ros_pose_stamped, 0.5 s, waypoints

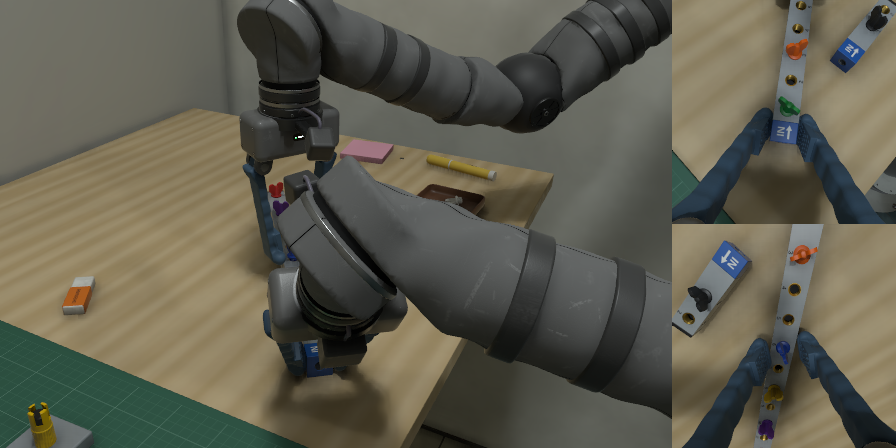R 632 -146 845, 0 -1 -100, 92 38 0, 29. L 624 24 820, 2 -58 -81, -100 -4 0, 24. Camera 686 507 1207, -14 -88 -46, -99 15 1
right_pose: {position: {x: 0.6319, y: -0.1458, z: 0.8451}, orientation: {x: 0.556, y: 0.831, z: -0.003, w: 0.003}}
right_gripper: {position: 0.0290}
left_pose: {position: {x: 0.6240, y: 0.0242, z: 0.8199}, orientation: {x: 0.685, y: -0.660, z: 0.221, w: 0.213}}
left_gripper: {position: 0.0241}

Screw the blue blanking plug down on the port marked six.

right_pose: {position: {x: 0.6311, y: -0.1465, z: 0.8448}, orientation: {x: -0.049, y: 0.999, z: 0.000, w: 0.002}}
left_pose: {position: {x: 0.6240, y: 0.0242, z: 0.8201}, orientation: {x: 0.683, y: -0.663, z: 0.221, w: 0.214}}
left_gripper: {position: 0.0000}
